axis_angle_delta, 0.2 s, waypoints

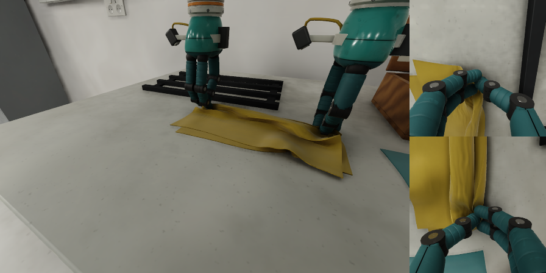R 485 -18 25, 0 1 -100, 100 -5 0, 0, tips 0 -5 145, 12 4 146, -12 5 146. L 492 204 24, 1 0 -100, 100 -5 1, 0, tips 0 4 145, 12 -3 144, -12 -7 146. Base. Head 28 32. Camera 183 42 150, 75 40 -53, 47 -88 0

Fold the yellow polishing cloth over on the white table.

right position: 0.0 0.0 -0.1; rotation: -0.40 -0.59 0.71 0.2; thumb: 0.0 3.1 -2.2; index: 0.0 -2.4 -1.5; middle: 0.0 -2.4 -1.4
left position: 0.1 0.1 0.0; rotation: 0.22 -0.53 0.82 0.2; thumb: 0.0 -3.0 -2.1; index: 0.0 2.0 -1.2; middle: 0.0 2.6 -1.4
base: 0.1 0.0 0.0
